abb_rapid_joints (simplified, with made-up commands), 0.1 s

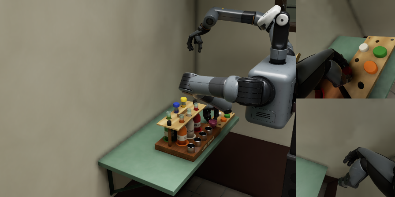R joints 110 88 -99 84 -86 64 -148, 629 -345 404, 0 0 -100, 97 -23 0, 50, tips 16 13 124, 27 80 125, 6 80 124, -13 40 66. L joints 87 10 -111 98 34 -61 113, 435 -194 39, 0 0 -100, -93 36 0, 26, tips 16 -26 123, 26 -69 124, 6 -69 125, -13 -41 63. Torso joints 707. Base. Camera -300 1356 960, 56 -72 -41, -81 -59 -5
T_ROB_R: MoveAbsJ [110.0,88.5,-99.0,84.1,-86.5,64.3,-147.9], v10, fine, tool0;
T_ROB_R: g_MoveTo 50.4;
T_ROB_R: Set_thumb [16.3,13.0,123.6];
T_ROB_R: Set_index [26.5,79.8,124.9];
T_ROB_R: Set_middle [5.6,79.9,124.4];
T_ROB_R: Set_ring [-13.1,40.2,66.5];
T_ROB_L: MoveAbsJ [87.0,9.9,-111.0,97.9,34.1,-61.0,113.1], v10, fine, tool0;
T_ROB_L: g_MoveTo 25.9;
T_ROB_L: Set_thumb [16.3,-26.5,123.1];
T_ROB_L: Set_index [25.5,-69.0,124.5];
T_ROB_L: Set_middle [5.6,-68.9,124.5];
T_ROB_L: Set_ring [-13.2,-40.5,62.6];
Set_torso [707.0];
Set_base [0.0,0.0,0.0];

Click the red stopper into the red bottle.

T_ROB_R: g_MoveTo 50.2;
T_ROB_R: Set_thumb [16.4,12.9,123.6];
T_ROB_R: Set_index [27.0,79.9,124.9];
T_ROB_R: Set_middle [5.6,79.4,124.4];
T_ROB_R: Set_ring [-13.1,40.2,66.6];
T_ROB_L: MoveAbsJ [88.0,10.9,-109.9,99.4,35.1,-61.8,112.4], v60, fine, tool0;
T_ROB_L: g_MoveTo 10.9;
T_ROB_L: Set_thumb [21.3,-61.5,108.1];
T_ROB_L: Set_index [24.5,-50.8,118.7];
T_ROB_L: Set_middle [5.6,-50.8,116.6];
T_ROB_L: Set_ring [-13.2,-40.5,59.6];
